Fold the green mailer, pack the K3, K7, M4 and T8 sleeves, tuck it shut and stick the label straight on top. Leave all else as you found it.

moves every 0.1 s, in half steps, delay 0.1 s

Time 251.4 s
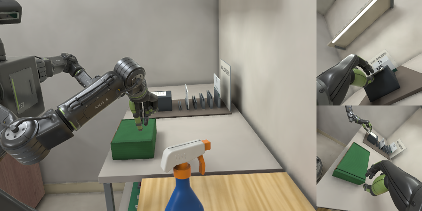C517 R481579464501600508522492597021t515529625i524565625m506565625r490540566l479539560e418563406 L477592604589546498454589502003t515462625i524444626m506443625r490460566l478461560e372550641

L498498499t500498499i500502499m500503500
Lt501492497i499505498m500502498r500500499l501500499
Lt502485494i498508496m500504496r500500497l501500497
Lt502481493i497510496m499507496
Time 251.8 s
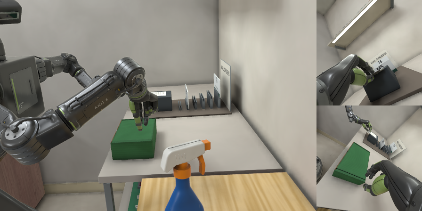C517 R481579464501600508522492597021t515529625i524565625m506565625r490540566l479539560e418563406 L477592604589545498455589502000t515460625i524447626m506446625r490460566l479461559e372550641

Lt502483494r500500497l501500497
Lr500500497l501500498
Li498511496r500500497l500500498
Lr500500497l500500498
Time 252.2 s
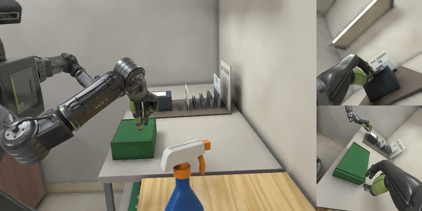C517 R481579464501600508522492597021t515529625i524565625m506565625r490540566l479539560e418563406 L477592604589545497455589502000t515458624i523446626m505446625r490460562l479461556e372550641

Lr500500497l500500498
hold
L497494498r500499498l500499498
L496488500
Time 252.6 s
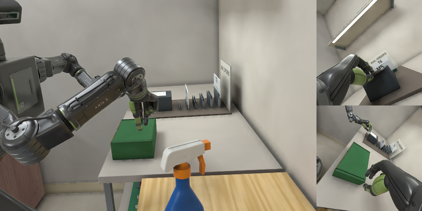C517 R481579464501600508522492597021t515529625i524565625m506565625r490540566l479539560e418563406 L477592604589545497455589501000t515458624i524447626m505446625r491460558l479461553e372550641

L497478498
L498468499r499499499l500499499
L501454494
L508442486
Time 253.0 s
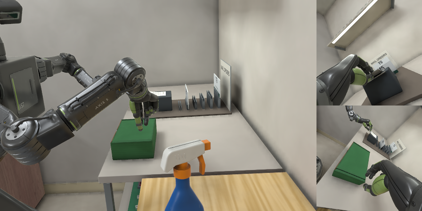C517 R481579464501600508522492597021t515529625i524565625m506565625r490540566l479539560e418563406 L477588604589546497454589502000t515458624i524448626m505446625r490459557l479460552e369549642

L511438469m500507496r500498499l500499499
L511440453
L499460430
L488482410499502497500
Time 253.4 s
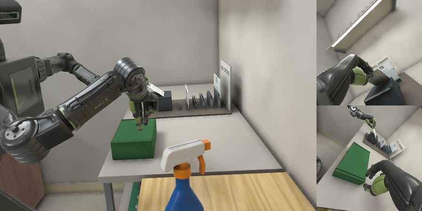C517 R481579464501600508522492597021t515529625i524565625m506565625r490540566l479539560e418563406 L480577598589546498454589501000t515458624i524448626m506446625r490457556l478458551e369548642

L482496399
L482500399
L482502399501500498500
L480502398500502496500
